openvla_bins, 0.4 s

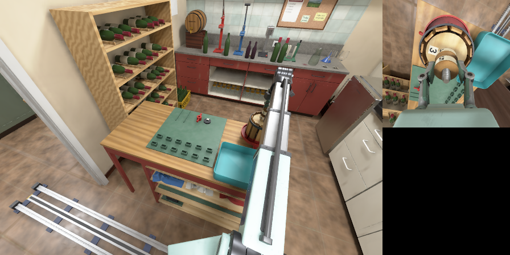R 457 -97 923, 1 72 69, 4 69 -72, 48. Base. Camera 828, 0 -73 -69

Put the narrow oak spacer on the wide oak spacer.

128 132 131 128 128 128 103 128 128 128
